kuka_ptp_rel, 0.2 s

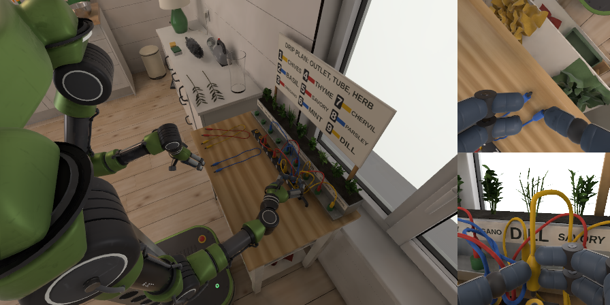R joints -14 -3 81 96 -36 -14, 625 -28 840, 98 17 -5, 17 -98 10, 3, tips 0 -11 126, 12 10 129, -12 10 130. L joints -6 -40 142 -18 -103 -44, 271 211 840, 44 -21 -87, -52 73 -44, 17, tips 0 18 130, 12 -17 130, -12 -17 130. Torso joints 600. Base. Camera 243 -390 1608, 18 62 -77, 92 -38 -9

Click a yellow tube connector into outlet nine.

R: PTP_REL {A1 0.29, A2 0.18, A3 -2.64, A4 6.00, A5 -1.41, A6 -8.70}
R: GRIP(0.0)
L: GRIP(17.6)
